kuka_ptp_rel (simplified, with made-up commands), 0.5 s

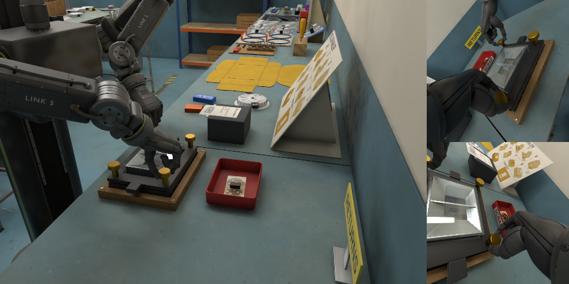R joints 120 41 -129 100 122 -34 -19, 541 -122 75, -1 -1 -100, 51 86 -1, 11, tips 11 23 104, 14 56 105, 5 37 58, -8 34 52, -17 33 47. L joints 134 17 -126 138 65 -55 114, 381 16 76, -1 1 -100, -97 25 1, 11, tips 14 -23 104, 13 -55 105, 6 -36 58, -8 -33 52, -18 -33 47. Torso joints 561. Base. Camera 929 -600 473, -43 77 -47, 87 49 -1

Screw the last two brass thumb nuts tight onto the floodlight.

R: PTP_REL {A1 7.51, A2 -8.40, A3 -7.31, A4 8.50, A5 -40.55, A6 -3.76, A7 73.70}
R: GRIP(0.0)
R: SET_thumb({thumb_x 1.2, thumb_y 0.2, thumb_z 0.4})
R: SET_middle({middle_x 0.1, middle_y 0.1, middle_z -3.8})
R: SET_ring({ring_x 0.1, ring_y -0.2, ring_z -2.4})
R: SET_little({little_x -0.5, little_y 0.0, little_z -2.1})
L: PTP_REL {A1 -0.21, A2 7.60, A3 -5.18, A4 -3.97, A5 8.14, A6 23.07, A7 -43.81}
L: GRIP(0.0)
L: SET_index({index_x 0.3, index_y 1.1, index_z -0.2})
L: SET_middle({middle_x 0.0, middle_y -0.1, middle_z -4.9})
L: SET_ring({ring_x 0.1, ring_y 0.2, ring_z -1.9})
L: SET_little({little_x -0.6, little_y -0.1, little_z -2.1})
